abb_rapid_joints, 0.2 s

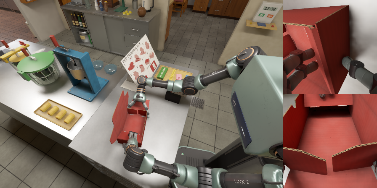R joints 34 8 53 66 -93 -6, 584 -110 24, -1 87 -50, 100 1 1, 126, tips 0 -77 144, 12 79 143, -12 75 146. L joints 20 -4 91 31 -91 -90, 583 81 53, 29 -57 -77, 20 82 -53, 40, tips 0 29 145, 12 -32 147, -12 -26 146. Torso joints 737. Base. Camera 451 344 796, 14 -63 -76, -98 -20 -1
T_ROB_R: MoveAbsJ [33.8,8.1,53.0,66.5,-93.0,-6.0], vmax, fine, tool0;
T_ROB_R: g_MoveTo 126.1;
T_ROB_R: Set_thumb [0.0,-76.9,144.0];
T_ROB_R: Set_index [11.5,78.8,143.4];
T_ROB_R: Set_middle [-11.5,75.1,145.7];
T_ROB_L: MoveAbsJ [20.1,-4.0,91.4,30.7,-90.6,-89.7], vmax, fine, tool0;
T_ROB_L: g_MoveTo 40.5;
T_ROB_L: Set_thumb [0.0,28.6,145.0];
T_ROB_L: Set_index [11.5,-31.5,146.5];
T_ROB_L: Set_middle [-11.5,-26.4,146.2];
Set_torso [737.1];
Set_base [0.0,0.0,0.0];

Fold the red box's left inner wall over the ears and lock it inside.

T_ROB_R: MoveAbsJ [33.5,6.8,53.2,65.5,-92.5,-5.6], vmax, fine, tool0;
T_ROB_R: g_MoveTo 121.7;
T_ROB_R: Set_thumb [0.0,-54.4,150.3];
T_ROB_R: Set_index [11.5,71.7,146.5];
T_ROB_R: Set_middle [-11.5,46.1,152.7];
T_ROB_L: MoveAbsJ [18.2,-4.5,93.4,25.1,-87.3,-95.7], vmax, fine, tool0;
T_ROB_L: g_MoveTo 32.5;
T_ROB_L: Set_thumb [0.0,25.1,144.0];
T_ROB_L: Set_index [11.5,-24.5,145.5];
T_ROB_L: Set_middle [-11.5,-23.4,145.2];
Set_base [0.0,0.1,0.0];
